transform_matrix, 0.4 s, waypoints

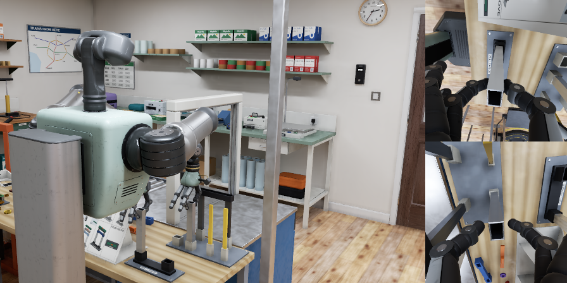R 600 69 208, -3 0 -100, -100 0 3, 34, tips 0 -27 145, 23 102 129, 0 25 147, -23 102 129. L 392 156 209, -6 -10 -99, 100 -1 -5, 12, tips 0 16 143, 23 -78 145, 0 -15 145, -23 -78 145. Base. Camera -720 -921 814, 81 55 -20, 56 -83 2
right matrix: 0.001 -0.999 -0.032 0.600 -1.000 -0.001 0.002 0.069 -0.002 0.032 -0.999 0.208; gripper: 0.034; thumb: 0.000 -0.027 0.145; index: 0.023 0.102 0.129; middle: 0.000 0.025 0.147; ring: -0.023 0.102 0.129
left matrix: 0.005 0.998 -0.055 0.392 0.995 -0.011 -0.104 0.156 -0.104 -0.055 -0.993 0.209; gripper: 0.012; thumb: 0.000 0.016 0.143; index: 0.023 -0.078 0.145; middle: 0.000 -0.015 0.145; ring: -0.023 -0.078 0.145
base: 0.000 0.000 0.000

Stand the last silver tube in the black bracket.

right matrix: 0.001 -0.999 -0.033 0.600 -1.000 -0.001 0.002 0.068 -0.002 0.033 -0.999 0.208; gripper: 0.026; thumb: 0.000 -0.021 0.145; middle: 0.000 0.019 0.147; ring: -0.023 0.102 0.130
left matrix: 0.006 0.998 -0.055 0.392 0.995 -0.012 -0.104 0.156 -0.104 -0.054 -0.993 0.209; gripper: 0.000; thumb: 0.000 0.007 0.139; middle: 0.000 0.001 0.137
base: 0.000 0.001 0.000
